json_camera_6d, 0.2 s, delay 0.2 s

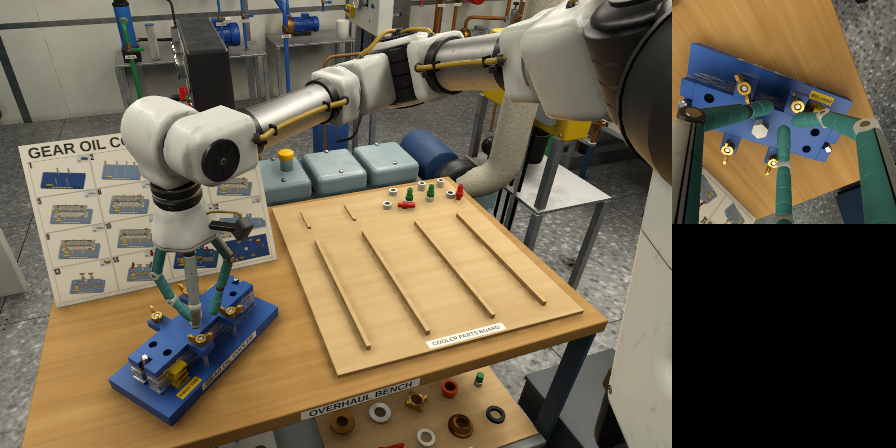R -200 137 712, -1 83 56, -65 42 -64, 22, tips 0 -20 200, 3 15 197, -16 9 200. Base. Camera 1483, 1 -83 -56
{"arm": {"position": [-0.200, 0.137, 0.712], "rotation": [0.761, 0.373, -0.530, -0.649, 0.419, -0.635], "gripper": 0.022, "thumb": [0.000, -0.020, 0.200], "index": [0.003, 0.015, 0.197], "middle": [-0.016, 0.009, 0.200]}, "base": [0.000, 0.000, 0.000]}

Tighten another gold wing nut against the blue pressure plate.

{"arm": {"position": [-0.188, 0.131, 0.721], "rotation": [0.988, -0.077, 0.133, 0.154, 0.551, -0.820], "gripper": 0.023, "thumb": [0.000, -0.018, 0.200], "index": [0.016, 0.009, 0.200], "middle": [-0.015, 0.009, 0.200]}, "base": [0.000, 0.000, 0.000]}
